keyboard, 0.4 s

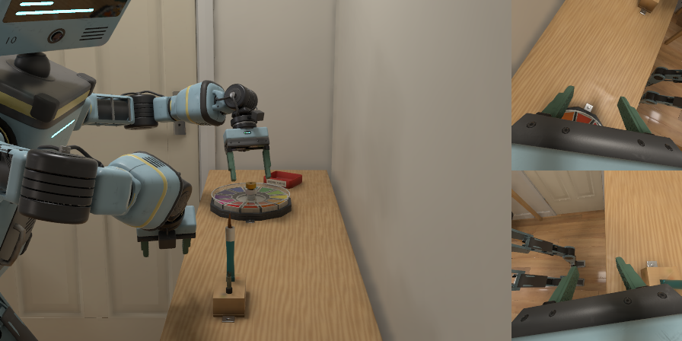R -182 523 1352, -11 77 63, 98 -1 18, 68. L -13 483 1769, 13 87 -48, -97 1 -24, 80. Base. Camera 621, 0 26 97, 100 0 0

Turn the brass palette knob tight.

L> d2 r14 s41 k8 q17 l3
